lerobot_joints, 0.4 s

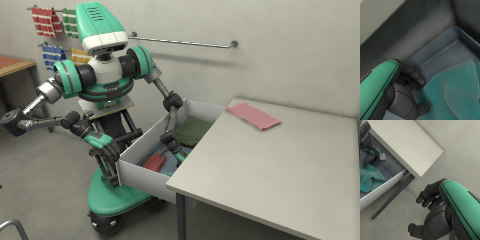R joints 45 64 -31 118 74 -57 -1, 526 -195 281, 13 11 -99, 75 64 17, 43, tips 15 18 125, 21 76 126, 4 75 125, -13 76 122, -27 78 109. L joints 44 23 -50 84 4 -78 73, 583 144 40, -3 -1 -100, -88 -47 3, 32, tips 15 -23 124, 21 -70 126, 4 -70 125, -13 -71 122, -27 -72 110. Torso joints 180. Base. Camera 1454 -457 976, -72 48 -50, 57 82 -4
{"right_j1.pos": 45.3, "right_j2.pos": 64.5, "right_j3.pos": -31.3, "right_j4.pos": 118.0, "right_j5.pos": 73.9, "right_j6.pos": -56.9, "right_j7.pos": -0.7, "right_grip.pos": 44, "right_thumb_x.pos": 15.2, "right_thumb_y.pos": 17.9, "right_thumb_z.pos": 124.5, "right_index_x.pos": 20.9, "right_index_y.pos": 75.5, "right_index_z.pos": 125.6, "right_middle_x.pos": 3.8, "right_middle_y.pos": 75.5, "right_middle_z.pos": 125.4, "right_ring_x.pos": -12.8, "right_ring_y.pos": 75.9, "right_ring_z.pos": 121.8, "right_little_x.pos": -27.5, "right_little_y.pos": 77.9, "right_little_z.pos": 109.3, "left_j1.pos": 43.6, "left_j2.pos": 23.0, "left_j3.pos": -50.2, "left_j4.pos": 83.9, "left_j5.pos": 4.4, "left_j6.pos": -78.3, "left_j7.pos": 73.1, "left_grip.pos": 33, "left_thumb_x.pos": 15.2, "left_thumb_y.pos": -23.1, "left_thumb_z.pos": 124.1, "left_index_x.pos": 21.1, "left_index_y.pos": -70.3, "left_index_z.pos": 125.6, "left_middle_x.pos": 4.0, "left_middle_y.pos": -70.2, "left_middle_z.pos": 124.9, "left_ring_x.pos": -12.8, "left_ring_y.pos": -70.8, "left_ring_z.pos": 121.6, "left_little_x.pos": -27.1, "left_little_y.pos": -72.2, "left_little_z.pos": 109.6, "t1.pos": 180.3, "forward.pos": 0.0, "left.pos": 0.0, "turn_left.pos": 0.0}

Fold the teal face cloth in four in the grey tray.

{"right_j1.pos": 45.4, "right_j2.pos": 64.5, "right_j3.pos": -31.3, "right_j4.pos": 118.0, "right_j5.pos": 73.9, "right_j6.pos": -57.0, "right_j7.pos": -0.7, "right_grip.pos": 45, "right_thumb_x.pos": 14.9, "right_thumb_y.pos": 17.7, "right_thumb_z.pos": 124.3, "right_index_x.pos": 20.9, "right_index_y.pos": 75.4, "right_index_z.pos": 125.7, "right_middle_x.pos": 3.8, "right_middle_y.pos": 75.5, "right_middle_z.pos": 125.3, "right_ring_x.pos": -12.7, "right_ring_y.pos": 75.6, "right_ring_z.pos": 121.8, "right_little_x.pos": -28.0, "right_little_y.pos": 77.4, "right_little_z.pos": 109.3, "left_j1.pos": 43.4, "left_j2.pos": 22.4, "left_j3.pos": -50.4, "left_j4.pos": 82.5, "left_j5.pos": 4.1, "left_j6.pos": -77.6, "left_j7.pos": 73.3, "left_grip.pos": 34, "left_thumb_x.pos": 15.4, "left_thumb_y.pos": -22.9, "left_thumb_z.pos": 124.1, "left_index_x.pos": 21.1, "left_index_y.pos": -70.5, "left_index_z.pos": 125.5, "left_middle_x.pos": 4.0, "left_middle_y.pos": -69.7, "left_middle_z.pos": 124.9, "left_ring_x.pos": -12.8, "left_ring_y.pos": -70.2, "left_ring_z.pos": 121.6, "left_little_x.pos": -27.1, "left_little_y.pos": -72.3, "left_little_z.pos": 109.6, "t1.pos": 180.3, "forward.pos": 0.0, "left.pos": -0.2, "turn_left.pos": 0.0}
